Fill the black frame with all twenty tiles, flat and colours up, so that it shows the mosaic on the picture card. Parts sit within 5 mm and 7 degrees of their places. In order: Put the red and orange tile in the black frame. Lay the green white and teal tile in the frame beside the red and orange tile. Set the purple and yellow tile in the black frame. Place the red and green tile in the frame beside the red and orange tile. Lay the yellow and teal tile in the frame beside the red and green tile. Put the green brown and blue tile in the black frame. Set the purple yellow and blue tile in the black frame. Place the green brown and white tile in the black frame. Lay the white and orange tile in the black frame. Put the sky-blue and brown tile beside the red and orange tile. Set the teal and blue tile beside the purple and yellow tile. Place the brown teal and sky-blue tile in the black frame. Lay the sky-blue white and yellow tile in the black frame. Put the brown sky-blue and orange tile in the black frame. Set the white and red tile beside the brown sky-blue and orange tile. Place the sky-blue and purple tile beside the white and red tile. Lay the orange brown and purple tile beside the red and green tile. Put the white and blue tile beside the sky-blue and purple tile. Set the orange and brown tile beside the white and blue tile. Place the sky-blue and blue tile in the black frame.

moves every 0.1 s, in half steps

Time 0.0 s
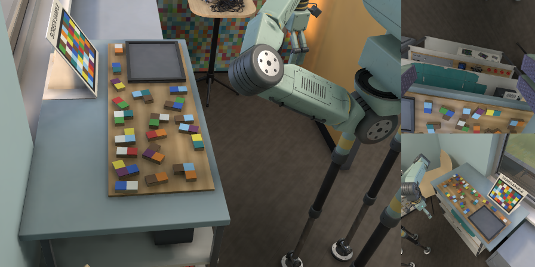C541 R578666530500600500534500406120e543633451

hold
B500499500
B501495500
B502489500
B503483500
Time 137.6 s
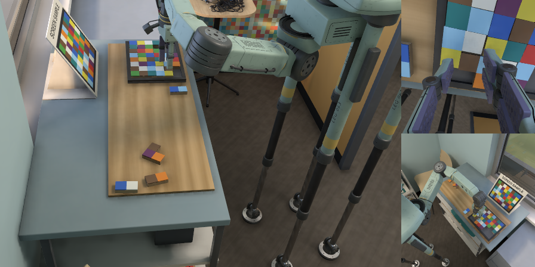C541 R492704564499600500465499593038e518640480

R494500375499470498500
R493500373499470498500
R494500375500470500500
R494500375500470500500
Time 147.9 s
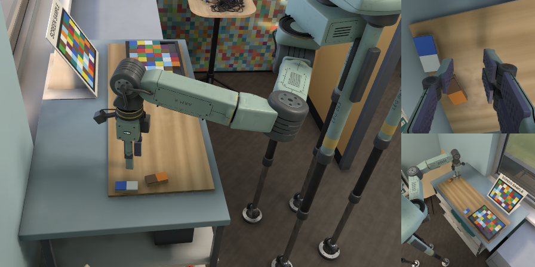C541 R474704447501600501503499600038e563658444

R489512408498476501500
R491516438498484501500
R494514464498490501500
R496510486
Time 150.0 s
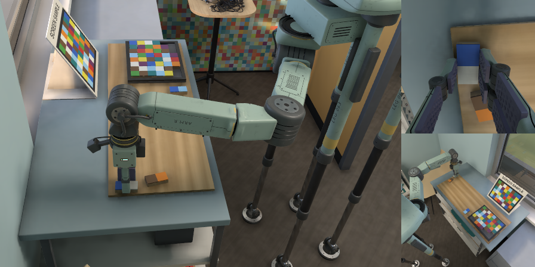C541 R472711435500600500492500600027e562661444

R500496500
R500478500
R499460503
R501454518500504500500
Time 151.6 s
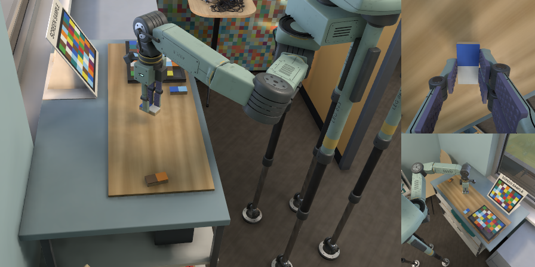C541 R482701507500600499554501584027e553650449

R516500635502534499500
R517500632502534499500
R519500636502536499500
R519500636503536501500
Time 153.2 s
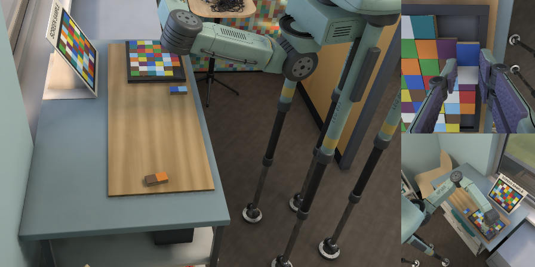C541 R495704601500600499599500515027e501646511

hold
R499500498
hold
hold
hold
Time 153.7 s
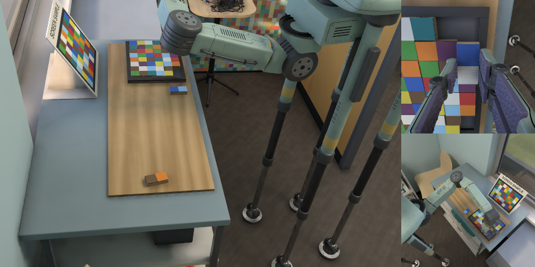C541 R495704601500600499599500515027e501646511

R500504500500502500500
R499508498
R501514497
R501514497
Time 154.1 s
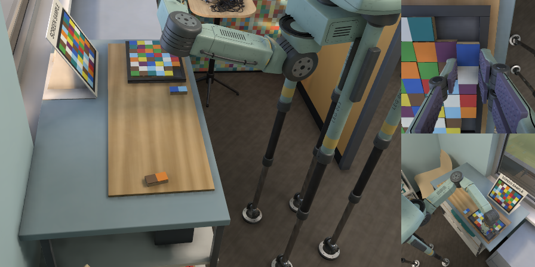C541 R495706601500600499599500514027e501647511

R499512498
R499510498
R499506498
hold
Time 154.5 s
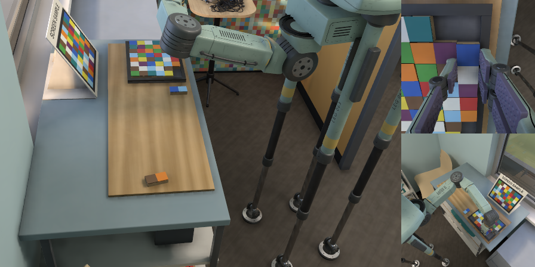C541 R495708600500600499599500514027e501648510

hold
R500500500500500500510
R500500500500500500505
hold
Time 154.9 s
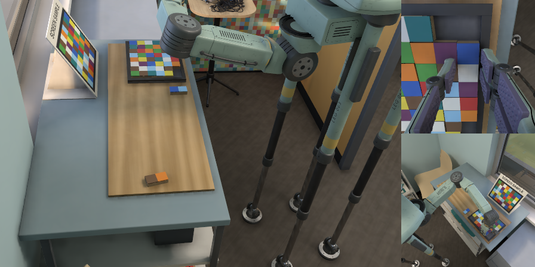C541 R495708600500600499599500514032e501648510

hold
R500498500
R500488500
R501478497
R500478484500504500500
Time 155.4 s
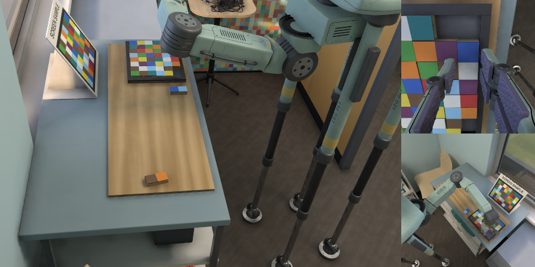C541 R495705600500600499599500514032e501647510

R499486463500508500506
R497494429500516500500
R497498402500524500500
R498498380500530500500
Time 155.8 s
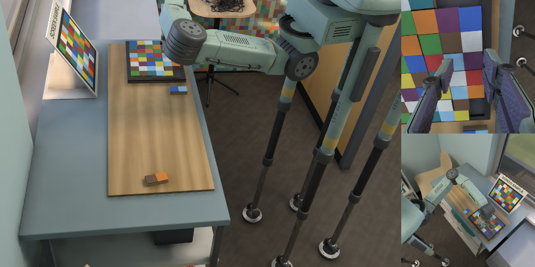C541 R494703587500600500600500503038e505647498

R497500376499532498500e551524387
R498500373499532498500e559530389
R497500376499532498500e566528397
R496500374498530501500e574530402
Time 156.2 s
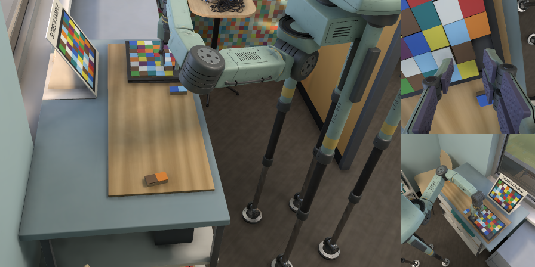C541 R494703562500600500598500481038e517653475

R498500373497530499500e579528410
R498502373497532499500e592504416
R496500374499532498500e598490427
R497500371499532498500
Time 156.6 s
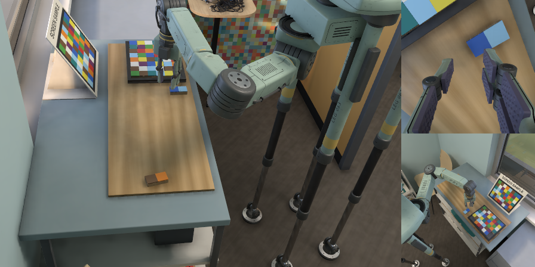C541 R493703535500600500591500460038e536655457

R497500376500530500500e599504443
R496500374498532501500e599492454
R497500371498532501500e594500462
R498500373497532499500e585502470
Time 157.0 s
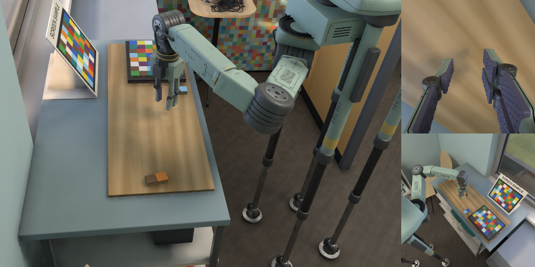C541 R493703513499600500582501443038e556656446

R496500374499532498500e583486478
R497500371497532499500
R498500373498532501500
R497500376500532500500
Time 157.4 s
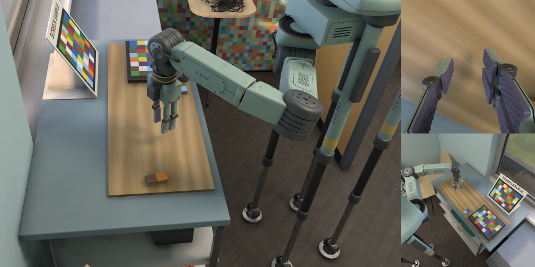C541 R492704484500600500565500424038e571656442

R495500372500532500500e545500494
R497502371498532501500e541480498
R497502378498530501500
R497508390497528499500
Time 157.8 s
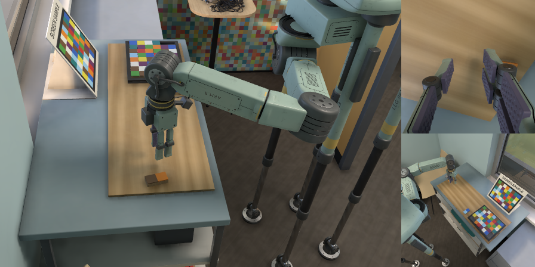C541 R491704458499600500547501412038e580656441

R497514410497524499500
R498516438498516501500
R499514463498510501500
R498510485
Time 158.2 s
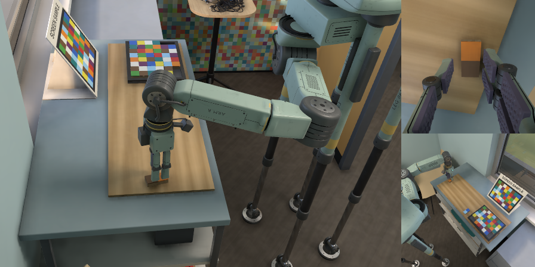C541 R491706443500600500536500407038e581658441

hold
hold
hold
R498510501
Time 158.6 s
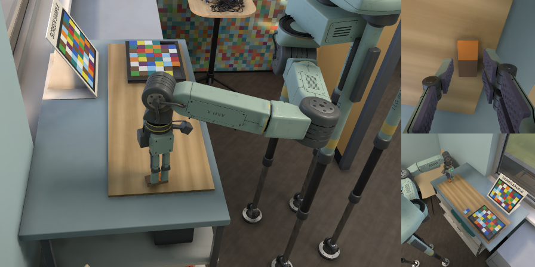C541 R491707443500600500535500406038e581658441

R498520501
R500524500
R500518500
hold
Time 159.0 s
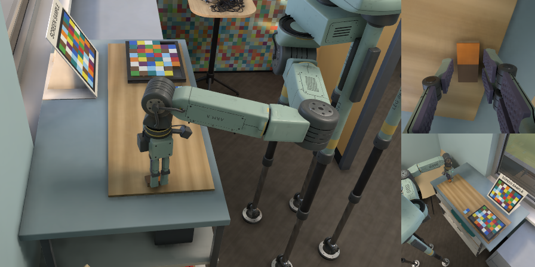C541 R491711443500600499535500406038e581660441

R500504500500500500482
hold
hold
hold
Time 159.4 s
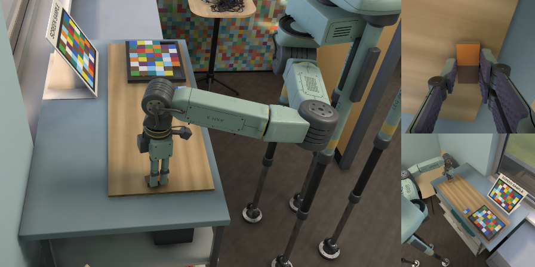C541 R491711443500600499535500406027e581660441

hold
hold
R500496500
R500478500500500500490
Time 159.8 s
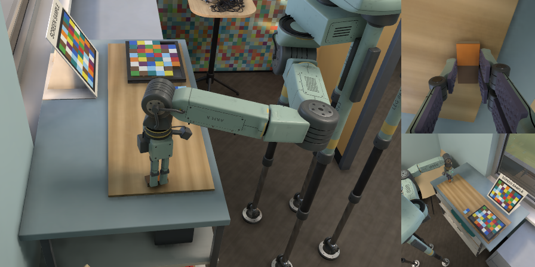C541 R491711443500600499535500406027e581660441

R500458504
R500452519500492500500
R500460539500480500500
R498474574500464500500
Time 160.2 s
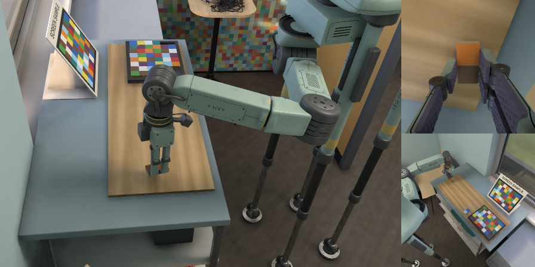C541 R491703447499600499541500409027e580656441

R498484604500448500500
R498492628502438499500
R500498631503434501500
R500500635503432501500
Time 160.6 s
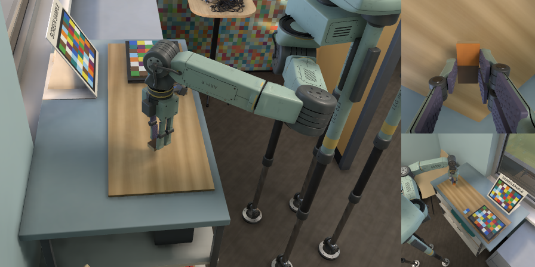C541 R491701470500600499574500432027e576651443

R499500638502432499500
R499500638502432499500
R498500639500430500500
R498500637501430502500e428464532
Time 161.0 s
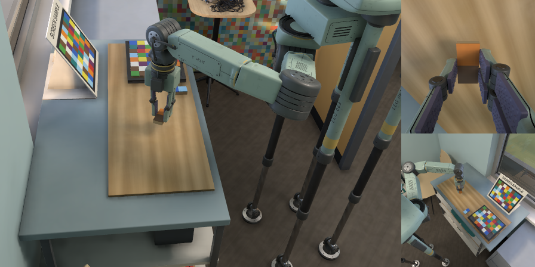C541 R491701495500600499595499468027e565643447

R499500638503430501500e417484534
R499502638503430501500e406498538
R497500638503430501500e400502547
R498500639501430502500e395498559
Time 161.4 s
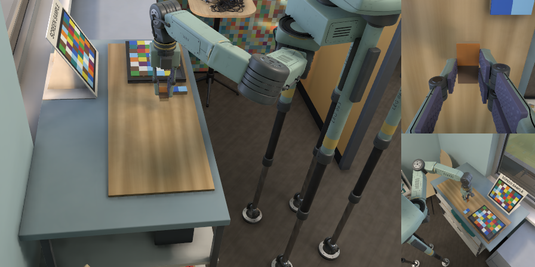C541 R490701526500600499598500522027e546640455

R499500638501430502500e396502568
R499500634503432501500e401502576
R498500637503430501500e402506585
R498500637502430499500e406506596
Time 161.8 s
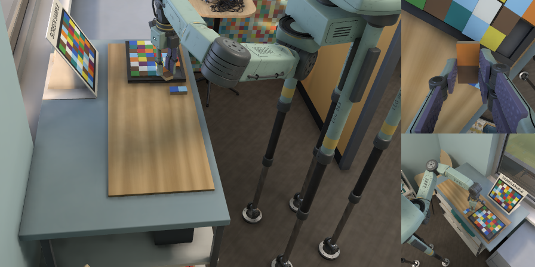C541 R490701553500600499576500565027e526640471

R498500639501430502500e412508605
R499500634501432502500e428498609
R499500634501432502500e435504612
R498500637503430501500e440512621
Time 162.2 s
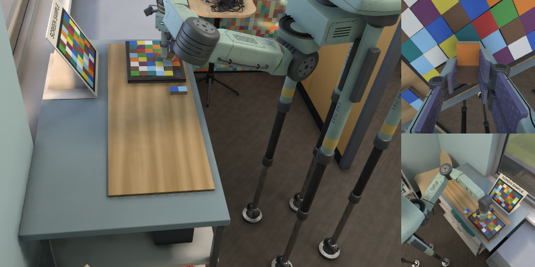C541 R490701582501600499536501593027e509640494

R498502632503432501500e455504618
R499508618501440502500
R499510594501452502500
R497512565501466502500
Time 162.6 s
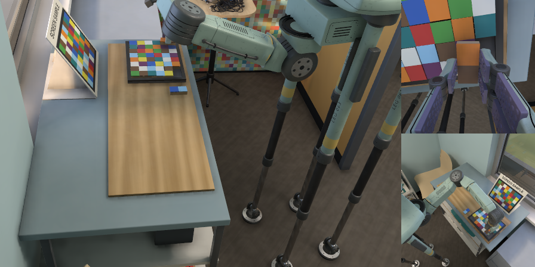C541 R491702606501600499496501600027e502640517

R497512537503478501500
R498508515
hold
R500500500500500500500
